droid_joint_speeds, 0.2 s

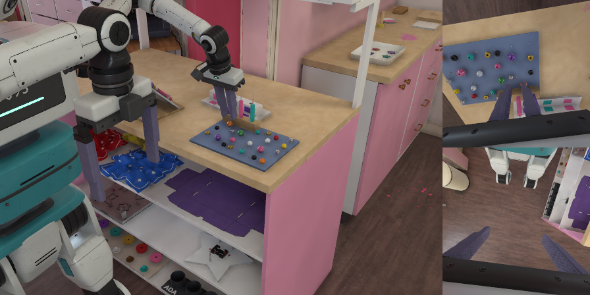R joints 113 7 -87 93 -67 94 -93, 371 37 235, 0 0 -100, 0 100 0, 128. L joints 54 119 -72 120 -97 70 -88, 231 598 76, 2 25 -97, -100 8 0, 24. Torso joints 378. Base. Camera 853 -380 665, -47 71 -52, 84 55 -1

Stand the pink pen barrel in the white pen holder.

[0.00, 0.00, 0.00, 0.00, 0.00, 0.00, 0.00, 0.00, 0.00, -0.02, 0.02, -0.01, 0.00, 0.01, 0.01, 0.81, 0.000, 0.000, 0.000, 0.00]
